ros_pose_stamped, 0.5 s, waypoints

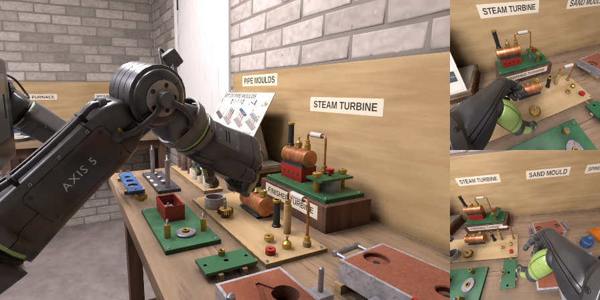R 465 -360 1053, 21 61 -76, 94 -33 -1, 21, tips 15 21 125, 15 72 125, 6 43 74, -10 40 66, -22 40 59. L 568 -23 986, -1 -53 -85, -100 2 1, 63, tips 15 -8 124, 21 -85 126, 4 -86 126, -12 -86 122, -27 -88 109. Camera 252 -819 1196, 40 90 -18, 91 -41 -1
right_pose: {position: {x: 0.4649, y: -0.3600, z: 1.0529}, orientation: {x: -0.767, y: -0.541, z: -0.280, w: 0.200}}
right_gripper: {position: 0.0215}
right_thumb: {thumb_x: 0.0148, thumb_y: 0.0213, thumb_z: 0.1245}
right_index: {index_x: 0.0151, index_y: 0.0721, index_z: 0.1251}
right_middle: {middle_x: 0.0062, middle_y: 0.0434, middle_z: 0.0744}
right_ring: {ring_x: -0.0096, ring_y: 0.0403, ring_z: 0.0656}
right_little: {little_x: -0.0218, little_y: 0.0396, little_z: 0.0593}
left_pose: {position: {x: 0.5678, y: -0.0226, z: 0.9862}, orientation: {x: 0.675, y: -0.685, z: 0.191, w: 0.198}}
left_gripper: {position: 0.0627}
left_thumb: {thumb_x: 0.0148, thumb_y: -0.0081, thumb_z: 0.1245}
left_index: {index_x: 0.0212, index_y: -0.0853, index_z: 0.1255}
left_middle: {middle_x: 0.0039, middle_y: -0.0861, middle_z: 0.1256}
left_ring: {ring_x: -0.0120, ring_y: -0.0859, ring_z: 0.1217}
left_little: {little_x: -0.0271, little_y: -0.0884, little_z: 0.1093}

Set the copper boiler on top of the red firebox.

right_pose: {position: {x: 0.4648, y: -0.3598, z: 1.0528}, orientation: {x: -0.767, y: -0.541, z: -0.280, w: 0.201}}
right_gripper: {position: 0.0211}
right_thumb: {thumb_x: 0.0147, thumb_y: 0.0215, thumb_z: 0.1245}
right_index: {index_x: 0.0149, index_y: 0.0715, index_z: 0.1250}
right_middle: {middle_x: 0.0060, middle_y: 0.0440, middle_z: 0.0741}
right_ring: {ring_x: -0.0096, ring_y: 0.0402, ring_z: 0.0656}
right_little: {little_x: -0.0216, little_y: 0.0396, little_z: 0.0594}
left_pose: {position: {x: 0.6726, y: -0.0606, z: 0.9754}, orientation: {x: 0.683, y: -0.688, z: 0.172, w: 0.175}}
left_gripper: {position: 0.0631}
left_thumb: {thumb_x: 0.0148, thumb_y: -0.0076, thumb_z: 0.1245}
left_index: {index_x: 0.0211, index_y: -0.0855, index_z: 0.1255}
left_middle: {middle_x: 0.0040, middle_y: -0.0863, middle_z: 0.1256}
left_ring: {ring_x: -0.0120, ring_y: -0.0853, ring_z: 0.1217}
left_little: {little_x: -0.0271, little_y: -0.0883, little_z: 0.1093}
